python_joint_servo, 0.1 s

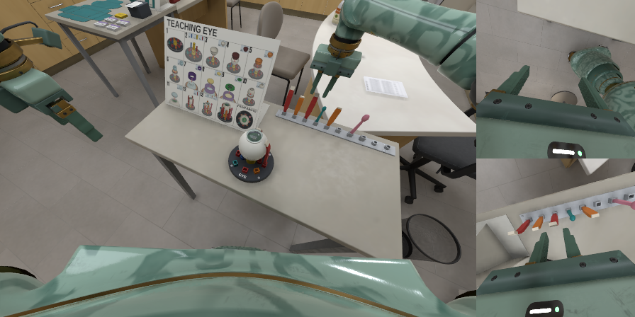R joints 103 30 -93 62 129 -110 92, 626 -246 148, 0 0 -100, -42 -91 0, 29. L joints 130 78 -105 123 146 -123 63, 382 360 221, -1 0 -100, -42 -91 1, 96. Torso joints 279. Base. Camera 158 3 479, 52 2 -86, 4 -100 0
right.servo_j([1.804, 0.527, -1.623, 1.082, 2.246, -1.915, 1.600])
right.gripper.move(0.029)
left.servo_j([2.276, 1.365, -1.836, 2.150, 2.555, -2.150, 1.108])
left.gripper.move(0.096)
torso.move(0.279)
base.move(0.000, 0.000, 0.000)

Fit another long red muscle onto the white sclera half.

right.servo_j([1.756, 0.520, -1.621, 1.074, 2.192, -1.864, 1.574])
left.servo_j([2.276, 1.365, -1.836, 2.151, 2.556, -2.150, 1.109])
